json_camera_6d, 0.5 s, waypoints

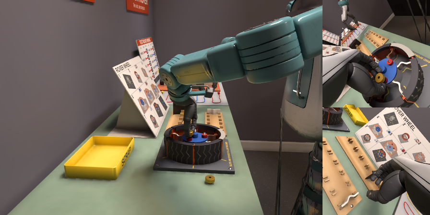R 212 -79 1273, 2 96 28, -98 8 -20, 24, tips 15 27 124, 24 66 125, 6 66 125. L 84 71 858, 2 96 26, -26 26 -93, 28, tips 15 -25 124, 24 -68 125, 7 -68 125. Base. Camera 387, -2 -96 -27
{"right": {"position": [0.212, -0.079, 1.273], "rotation": [0.211, 0.264, -0.941, -0.977, 0.081, -0.197], "gripper": 0.024, "thumb": [0.015, 0.027, 0.124], "index": [0.024, 0.066, 0.125], "middle": [0.006, 0.066, 0.125]}, "left": {"position": [0.084, 0.071, 0.858], "rotation": [0.967, 0.048, -0.251, -0.255, 0.260, -0.931], "gripper": 0.028, "thumb": [0.015, -0.025, 0.124], "index": [0.024, -0.068, 0.125], "middle": [0.007, -0.068, 0.125]}, "base": [0.000, 0.000, 0.000]}

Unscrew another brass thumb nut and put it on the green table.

{"right": {"position": [0.212, -0.079, 1.273], "rotation": [0.211, 0.264, -0.941, -0.977, 0.081, -0.197], "gripper": 0.024, "thumb": [0.015, 0.027, 0.124], "index": [0.024, 0.066, 0.125], "middle": [0.006, 0.066, 0.125]}, "left": {"position": [0.085, 0.070, 0.858], "rotation": [0.230, 0.260, -0.938, -0.973, 0.078, -0.217], "gripper": 0.027, "thumb": [0.015, -0.026, 0.124], "index": [0.024, -0.067, 0.125], "middle": [0.007, -0.068, 0.125]}, "base": [0.000, 0.000, 0.000]}
